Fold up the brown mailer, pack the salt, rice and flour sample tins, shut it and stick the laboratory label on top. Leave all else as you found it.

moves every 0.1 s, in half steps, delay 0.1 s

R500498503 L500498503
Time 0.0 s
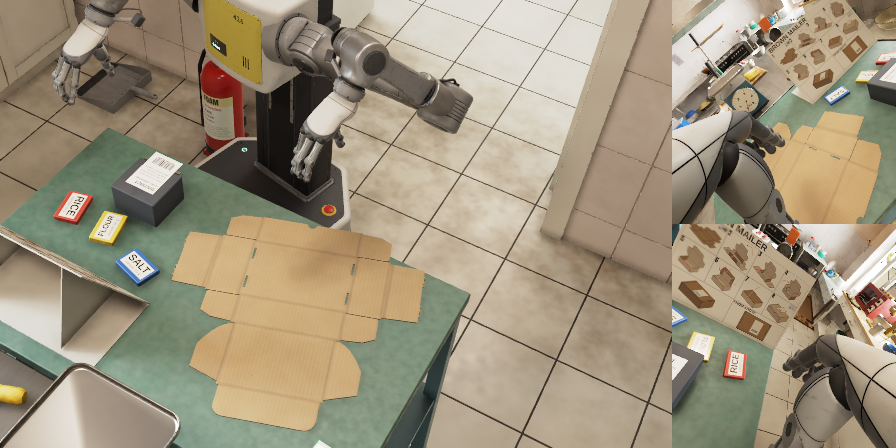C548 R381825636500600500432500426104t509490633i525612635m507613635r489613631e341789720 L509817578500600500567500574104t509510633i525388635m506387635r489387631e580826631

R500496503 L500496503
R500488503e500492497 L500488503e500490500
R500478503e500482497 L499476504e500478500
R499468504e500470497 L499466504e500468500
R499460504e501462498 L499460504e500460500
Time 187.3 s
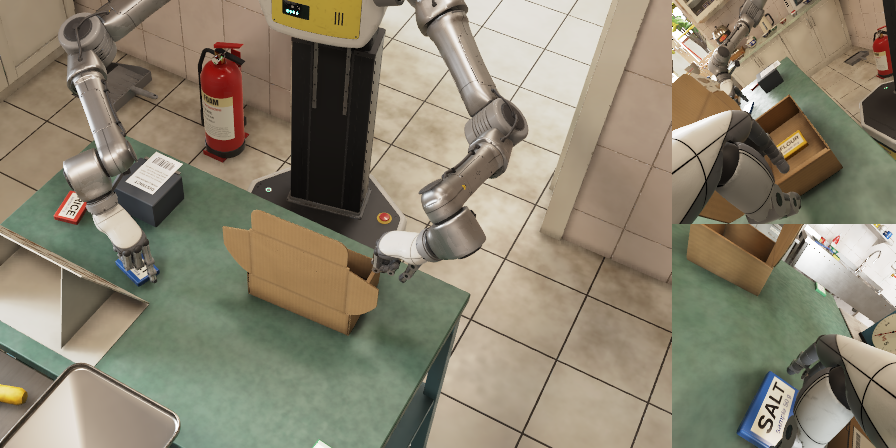C548 R412876551500600500570500428072t509491633i517611635m507547580r489543571e380807653 L548846526497600503590504457014t515471634i517429635m507453581r489456571e601805591

R500508503
Re504496493
hold
hold
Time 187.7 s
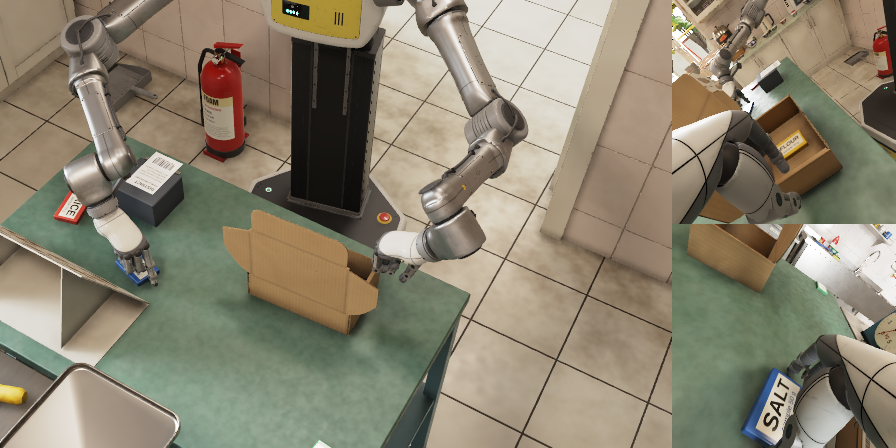C548 R413878551500600500570500428072t509491633i517611635m507547580r489543571e380808653 L548846526497600503590504457014t515471634i517429635m507453581r489456571e601805591

Rt501503500i500498500
Rt501507501i499495501
Rt501509501i499492501
Rt502510500i500491500
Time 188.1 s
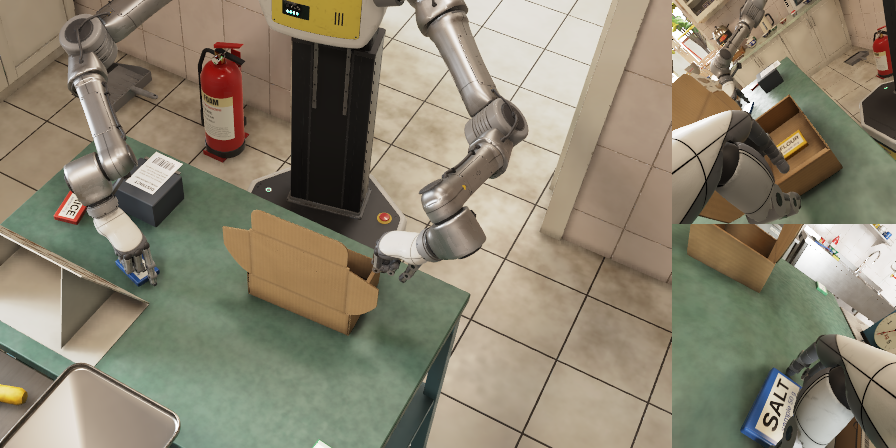C548 R413878551500600500570500428067t509494634i517609635m507547580r489543571e380808652 L548846526497600503590504457014t515471634i517429635m507453581r489456571e601805591

Rt502510500i500490500
Rt500499500i501500500
Rt499504501i500494502m500500499r500500499
Rt500512501i501487502m500500497r500500497
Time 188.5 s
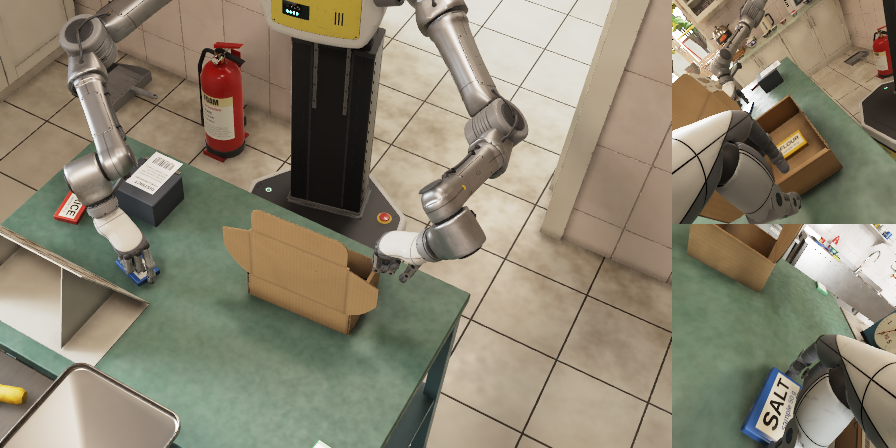C548 R413878551500600500570500428055t511502634i516601635m507547580r489543571e380808653 L548846526497600503590504457014t515471634i517429635m507453581r489456571e601805591

Rt501518500i501481500m500500496
Rt501518500r500500497
R500494503t500518500i500484500m500500497r500500497
R500474503t500518500m500500497r500500497
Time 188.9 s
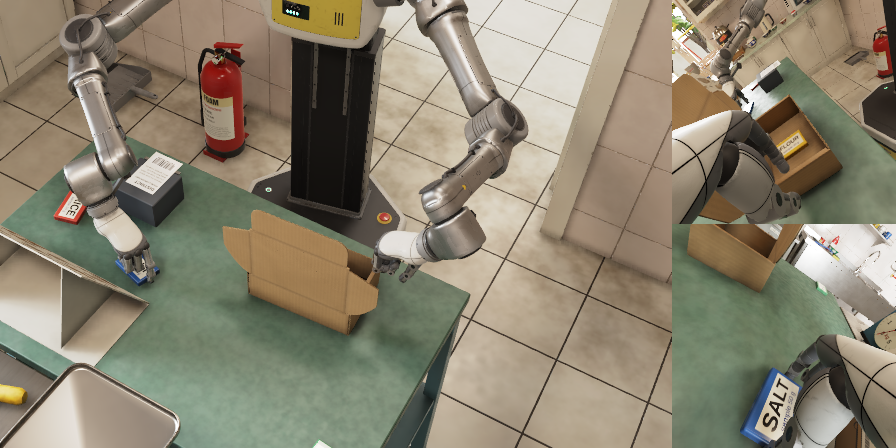C548 R413878551500600500570500428053t511503634i517598636m507547576r489543568e380808653 L548846526497600503590504457014t515471634i517429635m507453581r489456571e601805591

R503448503500502500500t500517500m500500497r500500497
R515424510500506500500t500517500m500500497r500501497
R531414519500510500500t500517500m500500497r500501497
R555424534500520500500t500517500m500500497r500501497
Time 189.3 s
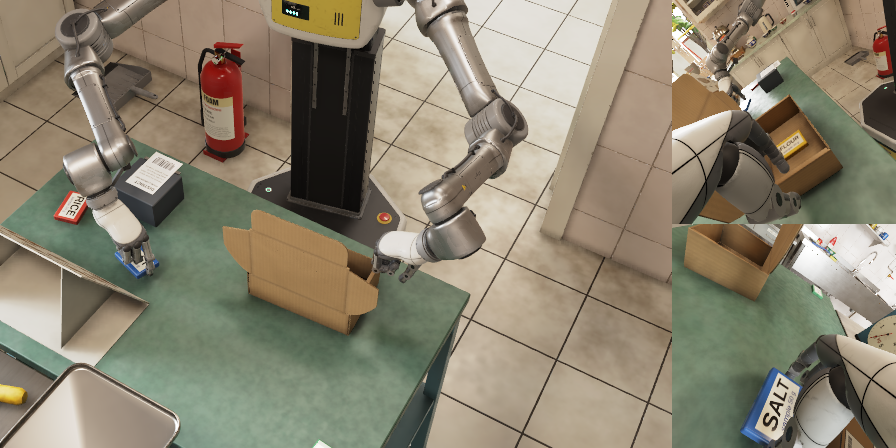C548 R414870552500600500568500427053t511503634i516599636m507547572r489544564e377804654 L548846526497600503590504457014t515471634i517429635m507453581r489456571e601805591

R577442545500526500500t500517500m500501497r500501498
R588454551500530500500t500517500
R589454550501532498500t500517500r500501499
R592454550501532498500t500517500m500501499r499501499
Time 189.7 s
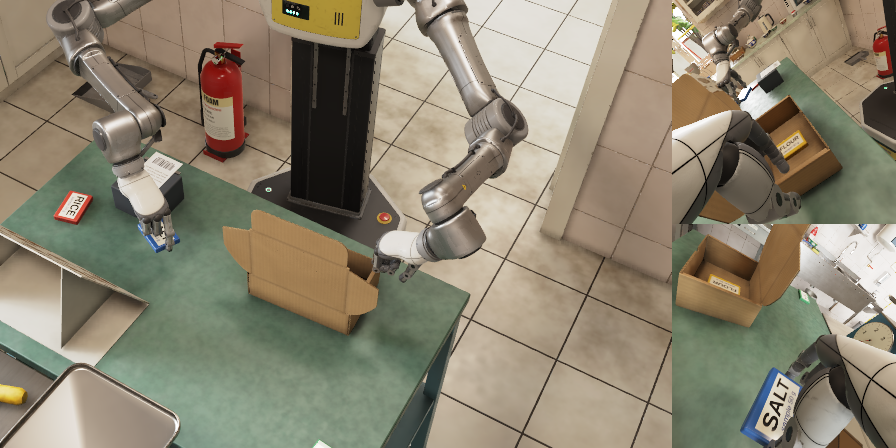C548 R427857560499600500555500417054t511503634i516599636m507548569r489545561e373800659 L548846526497600503590504457014t515471634i517429635m507453581r489456571e601805591

R594454547500532497500t500517500
R597460541500534500500t500517500
R597466531500536500500t500517500
R598474518500538500500t500517500
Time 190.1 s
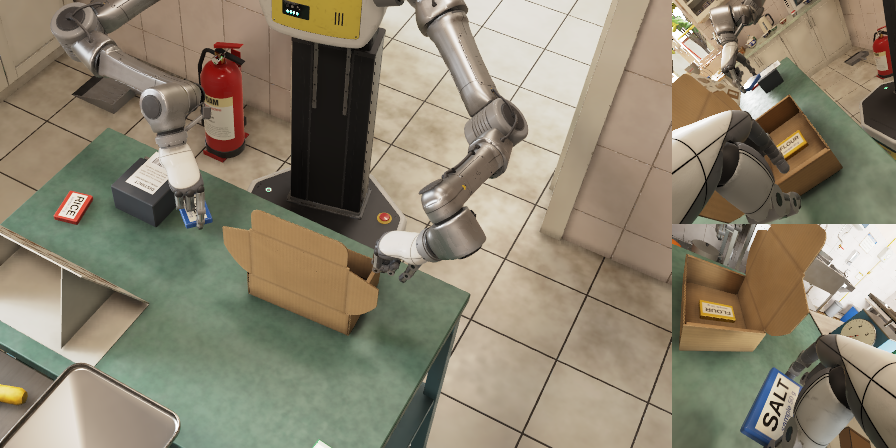C548 R446848569500600499534499406054t511503634i516599636m507549568r488546560e376805657 L548846526497600503590504457014t515471634i517429635m507453581r489456571e601805591

R595482505501538498500t500517500
R590494490503538500500t500517500
R585504478502538501500t500517500
R581514464502538501500t500517500e601520428
